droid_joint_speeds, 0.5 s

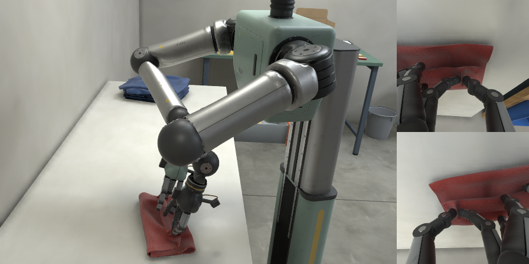R joints 73 18 -123 120 -71 -52 109, 355 -95 852, 34 -2 -94, 9 100 1, 1, tips 0 -21 144, 23 77 145, 0 -2 144, -23 77 145. L joints 73 19 -122 121 -70 -53 98, 351 94 855, 35 0 -94, 7 100 2, 1, tips 0 7 144, 23 -78 145, 0 -11 145, -23 -78 145. Torso joints 859. Base. Camera 548 1070 1625, -23 -88 -41, -97 23 5

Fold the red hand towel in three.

[-0.05, -0.05, -0.03, 0.02, -0.08, -0.10, 0.14, 1.00, 0.000, 0.000, 0.000, 0.000, 0.000, 0.000, 0.000, 0.000, 0.000, 0.000, 0.000, 0.000, -0.05, -0.05, -0.03, 0.02, -0.08, -0.12, 0.13, 1.00, 0.000, 0.000, 0.000, 0.000, 0.000, 0.000, 0.000, 0.000, 0.000, 0.000, 0.000, 0.000, 0.000, 0.000, 0.000, 0.000]
